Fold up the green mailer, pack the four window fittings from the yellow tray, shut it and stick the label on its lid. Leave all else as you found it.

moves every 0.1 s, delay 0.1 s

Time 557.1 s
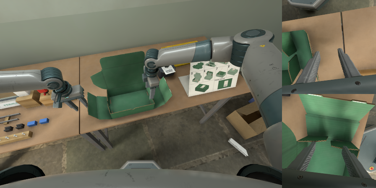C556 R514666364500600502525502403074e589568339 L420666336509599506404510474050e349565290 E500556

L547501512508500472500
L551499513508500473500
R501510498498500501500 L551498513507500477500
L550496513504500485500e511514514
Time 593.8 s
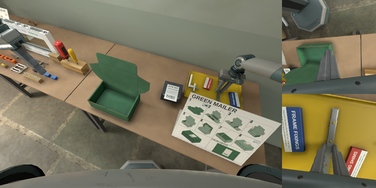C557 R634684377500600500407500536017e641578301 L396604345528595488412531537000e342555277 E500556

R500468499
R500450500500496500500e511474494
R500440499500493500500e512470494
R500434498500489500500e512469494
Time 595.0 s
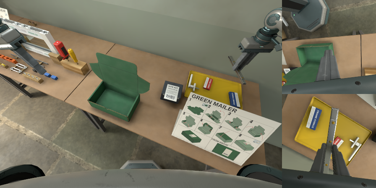C557 R629627376500600501400500498017e651554293 L396604345528595488412531537000e341555277 E500556

R442468493499480500500e489485516
R435483492499482500500
R432491492500484500500
R431496491500485501500
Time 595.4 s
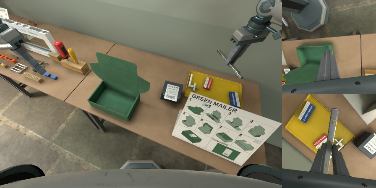C557 R610617374501600500403501476017e649548297 L396604345528595488412531537000e342555277 E500556

R431498491500485501500
R431499491499485501500e476498529
R431499491499485500500
R431499491500485500500
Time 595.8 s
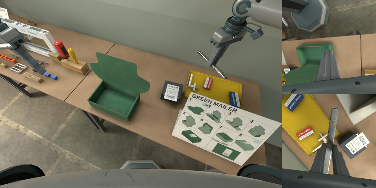C557 R586616372501600500409501459017e642548305 L396604345528595488412531537000e342555277 E500556

R431499491500485501500
R432499489500484501500
R433499486500484501500e463500532
R434499480500484500500e464497529
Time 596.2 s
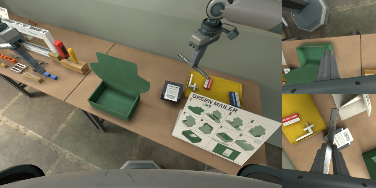C557 R563616369501600500418501443017e632547316 L396604345528595488412531537000e342555277 E500556

R436499474500484500500
R440500466500484501500
R444498460500484501500
R450499453500484501500
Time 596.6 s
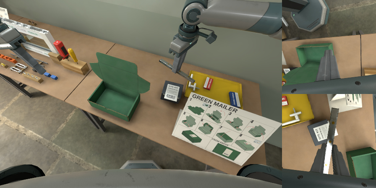C557 R541616360501600501430501428017e620547325 L396604345529595488412531537000e342555277 E500556

R454499448499484500500
R456500446499485500500
R456501447499485500500e463499519
R453506452501486500500e454501520 Le501499502
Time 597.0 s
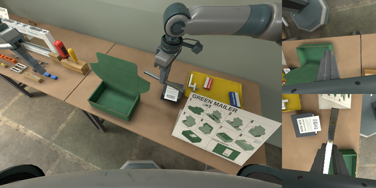C557 R524616343501600501445501416017e609547332 L396604345529595488412531537000e342555277 E500556

R449511460502487499500e445505522
R446522475504490498500e436513522
R444527493506492497500e432513520
R447534509508495497500
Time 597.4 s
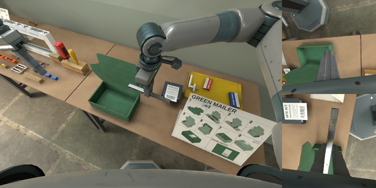C557 R506623331503600504458505409017e591549339 L396605345528595488412531537000e342556277 E500556

R450537520509497497500
R452537526510499497500
R453538529511500497500
R453538530511500497500
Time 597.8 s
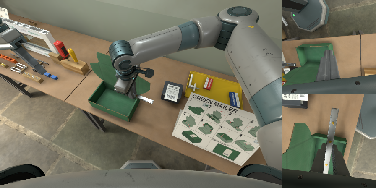C557 R489635337507599514462515409017e569554343 L396604345529595488412531537000e342555277 E500556

R453538531511500497500
R453538531510500497500
R455539531510500497500
R462543530509500497500e449525487
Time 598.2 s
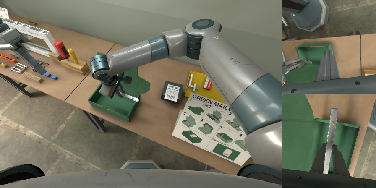C557 R472649348512596525463527411017e549562342 L396604345528595488412531537000e343555277 E500556

R472546529508500498500
R486551527506500499500
R498553524
R506550521
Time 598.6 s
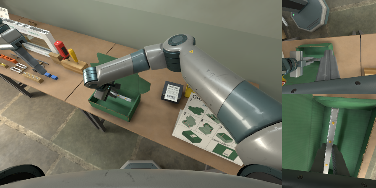C557 R463666357515594532463535414017e534572337 L397605345529595488412531537000e343555277 E500556

R508543517
R508534513e499522493
R507527510e498516494
R505516506e498510496
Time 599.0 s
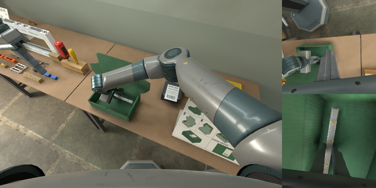C557 R464680363515593533463536414017e532582334 L397604345528595488412531537000e343555277 E500556

Re498504498
hold
hold
hold
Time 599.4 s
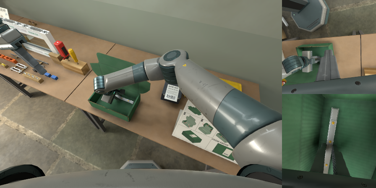C557 R465683364514593533463536414017e532584334 L397604345529595488412531537000e343555277 E500556

R502499499500500500510
hold
R501500498
hold
R499491495
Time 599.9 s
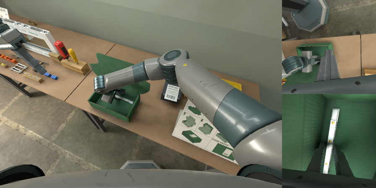C557 R465683365514593533463536414027e532584334 L397604345529595488412531537000e343555277 E500556

R496473489
R494455483
R494444479e500467509
R501446475499500501500e506468510
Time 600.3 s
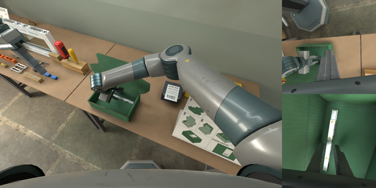C557 R464674361514593533463536414027e533580335 L397604345529595488413531537000e343555277 E500556

R514452470496500501500e521469512
R530464465493500502500
R545477463490500503500
R555488462489500504500
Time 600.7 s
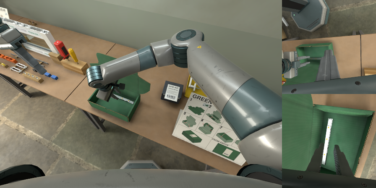C557 R469658351512595529463532413027e540569339 L397604345529595488413531537000e343555277 E500556

R559494462488500505500
R560496462488500505500
R560496462487500504500e569500498
R561496467488498504500
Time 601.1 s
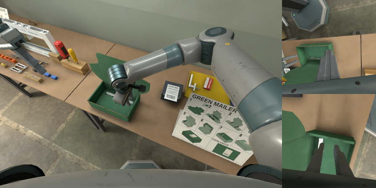C557 R488656339506598517462518409027e562568342 L396604345529595488413531537000e342555277 E500556

R563496476488494503500
R565497491490489503500
R564497508491482502500
R559498525494477501500
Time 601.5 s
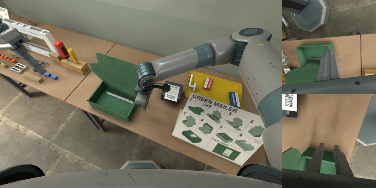C557 R509654332501600505469505405027e587567339 L396604345529595488413531537000e342555277 E500556

R552498539496474500500
R547499547498472500500e535482487
R544499551500471500500
R545499551501470500500
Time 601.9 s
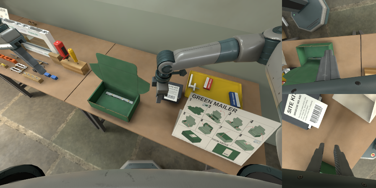C557 R526654345500600500500500400027e605562333 L396604345529595488412531537000e342555277 E500556

R546499550501470500500
R549499549501470499500
R550499547501470499500
R552499544501470499500
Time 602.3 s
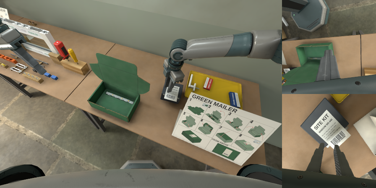C557 R542654363500600500535500406027e614558329 L396604345529595488412531537000e342555277 E500556

R553498542500470500500e515495491
R556498540501470500500e513497492
R557498538501470500500e513499491
R558499536501471500500e511502492
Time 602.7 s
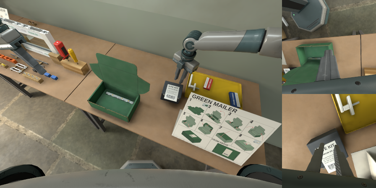C557 R560654378500600500565500424027e619557326 L396604345529595488412531537000e342556277 E500556

R558500535501471500500e508504494
R558499535501471500500e504506498
R558499536501470500500e500506500
R548498529501475500500
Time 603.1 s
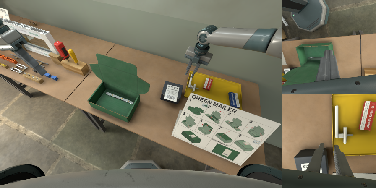C557 R579654390500600500587500451027e623558323 L396605345529595488412531537000e342555277 E500556

R530498517
R512499506
R503499500501498499500
R500499499
